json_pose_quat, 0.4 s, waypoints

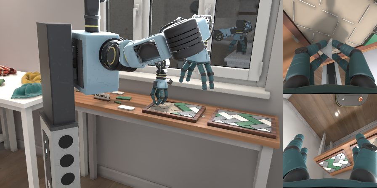R 353 -312 275, 0 0 -100, 0 100 0, 112, tips 19 -66 131, 19 66 131, -19 66 131, -19 -66 131. L 480 94 56, -9 -5 -99, 12 -99 4, 8, tips 19 11 131, 19 -13 130, -19 -13 131, -19 12 131. Base. Camera -346 -1018 506, 51 81 -28, 85 -53 3
{"right": {"position": [0.353, -0.312, 0.275], "rotation": [0.001, 0.000, -1.000, 0.000], "gripper": 0.112, "thumb": [0.019, -0.066, 0.131], "index": [0.019, 0.066, 0.131], "middle": [-0.019, 0.066, 0.131], "ring": [-0.019, -0.066, 0.131]}, "left": {"position": [0.480, 0.094, 0.056], "rotation": [0.023, 0.997, 0.058, -0.047], "gripper": 0.008, "thumb": [0.019, 0.011, 0.131], "index": [0.019, -0.013, 0.130], "middle": [-0.019, -0.013, 0.131], "ring": [-0.019, 0.012, 0.131]}, "base": [0.000, 0.000, 0.000]}

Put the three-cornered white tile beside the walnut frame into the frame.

{"left": {"position": [0.472, 0.051, 0.056], "rotation": [0.047, 0.959, -0.275, -0.044], "gripper": 0.000, "thumb": [0.019, 0.003, 0.128], "index": [0.019, -0.001, 0.125], "middle": [-0.019, 0.001, 0.125], "ring": [-0.019, 0.000, 0.126]}}
